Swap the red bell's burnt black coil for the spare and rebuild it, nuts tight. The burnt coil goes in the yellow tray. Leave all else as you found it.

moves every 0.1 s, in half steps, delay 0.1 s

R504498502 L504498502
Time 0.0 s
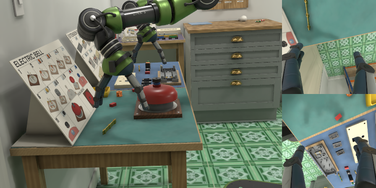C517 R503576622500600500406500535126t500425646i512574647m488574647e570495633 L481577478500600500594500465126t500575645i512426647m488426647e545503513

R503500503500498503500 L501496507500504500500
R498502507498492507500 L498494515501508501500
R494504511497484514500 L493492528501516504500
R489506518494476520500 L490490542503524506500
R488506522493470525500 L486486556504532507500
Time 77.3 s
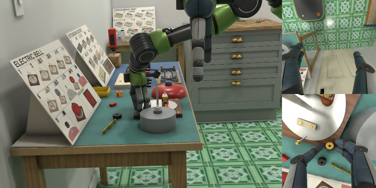C517 R492599530500600500539500408030t500476645i512524646m488523647e579512525 L526534406500600500479500402126t500575645i512426647m488426647e606519420

R529436490500522500500t500495502i500503501m500504501
R542448486500534500500
R553466484500542500500
R557474483500548500500
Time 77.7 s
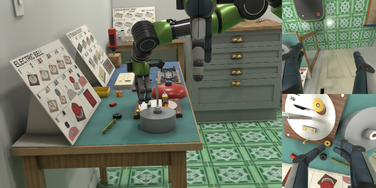C517 R495590528500600500529500404018t500483644i512518645m488518645e584514526 L526534406500600500479500402126t500575645i512426647m488426647e607519420

R559480484500550500500
R557480491499550499500
R554480505500550497500
R546480520500550497500
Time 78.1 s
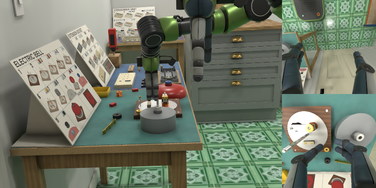C517 R506586526499600500499500400028t500477646i512522646m488522646e589516525 L526534406500600500479500402126t500575645i512426647m488426647e606519420

R541478536501550499500
R538480547500550500500
R535480550500548500500
R533482548500548500500
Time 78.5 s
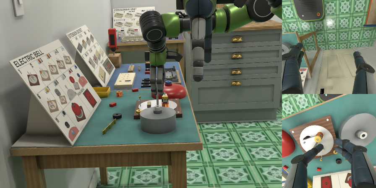C517 R511583530500600500475500403028t500477646i512522646m488522646e592517527 L526534406500600500479500402126t500575645i512426647m488426647e606519420

R528492539499546499500
R521504529499544499500
R512520516500542500500
R505530509501542499500
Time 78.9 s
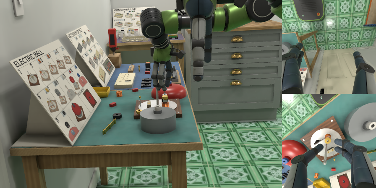C517 R516581537500600500450500413028t500477646i512522646m488522646e593517529 L526534406500600500479500402126t500575645i512426647m488426647e606519420

R503534503501538499500
R501532501500532500500
R503528500500524500500
R503524500500518500500
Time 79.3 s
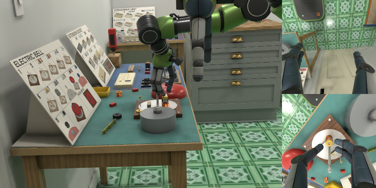C517 R516586538500600500433500426028t500477646i512522646m488522646e589516529 L526534406500600500479500402126t500575645i512426647m488426647e606519420

R503518500500512500500
hold
hold
hold
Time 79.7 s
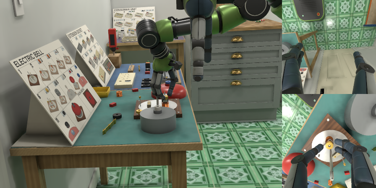C517 R516590538500600500427500432028t500477646i512522646m488522646e588516529 L526534406500600500479500402126t500575645i512426647m488426647e606519420

hold
Rt500505500i500495500m500496500
hold
Rt500505500i500495500
Rt500505500i500495500m500496500
Rt500505500i500495500m500496500
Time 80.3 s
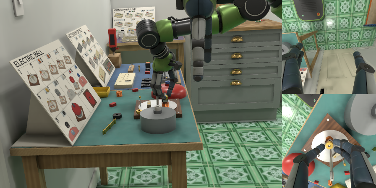C517 R516590538500600500427500432020t500482646i512518647m488519646e588516529 L526534406500600500479500402126t500575645i512426647m488426647e606519420

Rt500501500i500495500m500496500
Ri500495500m500496500
Ri500500499m500496501
Ri500500499m500495500
Rt500508497i500494498m500496498
Rt500519492i500485495m500489495
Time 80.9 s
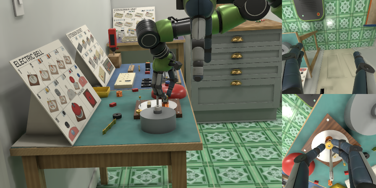C517 R516590538500600500427500432015t500482646i512514647m488514647e588516529 L526534406500600500479500402126t500575645i512426647m488426647e606519420

Rt500521490i500484494m500487493
R501500501500480500500t500521490i500484493m500486493
R500500500499444501500i500484493m500485493
R501504501499408501500t500513494i500487494m500489495
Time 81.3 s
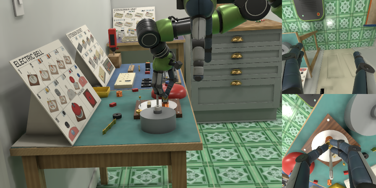C517 R516590538500600500430500429003t500490642i512511646m488511645e588516529 L526534406500600500479500402126t500575645i512426647m488426647e606519420

R501504501500386500500t500514494i500486494m500488495
R500504503500376500500t500515493
R499504501500374500500i500485493m500487494
R499504501501394501500t500516492
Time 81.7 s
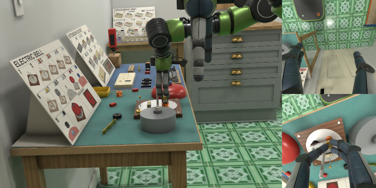C517 R516590538500600500474500403004t500490642i512511646m488511645e596518529 L526534406500600500479500402126t500575645i512426647m488426647e606519420

R500504500501430501500
Rt500518491i500483492m500485493
hold
Rt500519490i500482491m500484493
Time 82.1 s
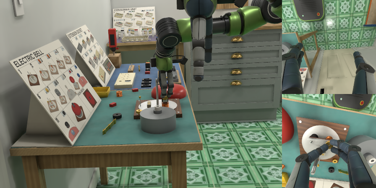C517 R516589538500600500520500402004t500490642i512511646m488511645e604519530 L526534406500600500479500402126t500575645i512426647m488426647e606519420

hold
Rt500520489
Rt500513494i500488494m500490495
Rt500498500i500501499m500502500
Rt500488503i500511501m500510502
Rt500485503i500513501m500512502
R501504501t500483504i500514502m500513502
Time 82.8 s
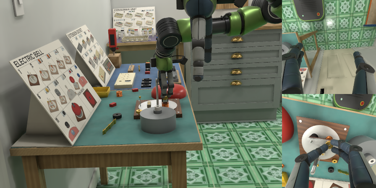C517 R516589538500600500522500402009t500489642i512515646m488515646e604519530 L526534406500600500479500402126t500575645i512426647m488426647e606519420

Rt500485503i500506500m500506500
Rt500496501i500501500m500502500
R503498500500506500500t500501500m500499500
R503498500500538500500t500504499
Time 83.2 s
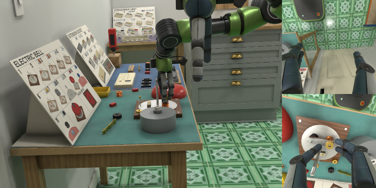C517 R516590538500600500522500402033t500473646i512523646m488523647e604519530 L526534406500600500479500402126t500575645i512426647m488426647e606519420

R501498499500574500500t500503500
R500500500500604500500
R500498500500616500500
R500498500500620500500
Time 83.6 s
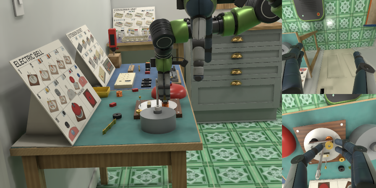C517 R516590538500600500491500400029t500476646i512523646m488523647e599518529 L526534406500600500479500402126t500575645i512426647m488426647e606519420

R501498501501614499500
R501498501500582497500
R503498503500546497500
hold
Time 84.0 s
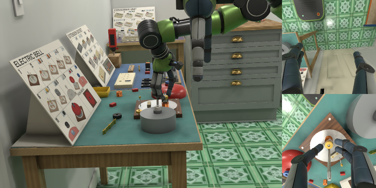C517 R516590538500600500432500427029t500476646i512523646m488523647e589516529 L526534406500600500479500402126t500575645i512426647m488426647e606519420

hold
R503498500
hold
Rt500492500i500508500m500508500
Rt500484500i500516500m500516500
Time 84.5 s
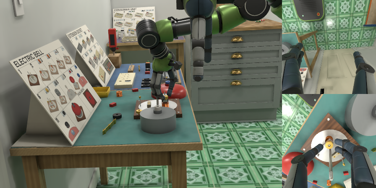C517 R516590538500600500429500430029t500476646i512523646m488523647e588516530 L526534406500600500479500402126t500575645i512426647m488426647e606519420

Rt500476500i500524500m500524500
Rt500478500i500522500m500522500
hold
Rt500493499
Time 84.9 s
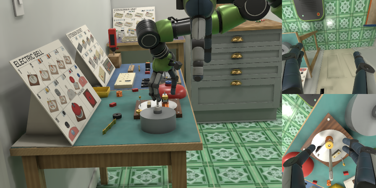C517 R516590538500600500429500430076t500453646i512546647m488546647e588516530 L526534406500600500479500402126t500575645i512426647m488426647e606519420

hold
hold
R502498493499500501500
R499498479497500503500
R496496460494500505500
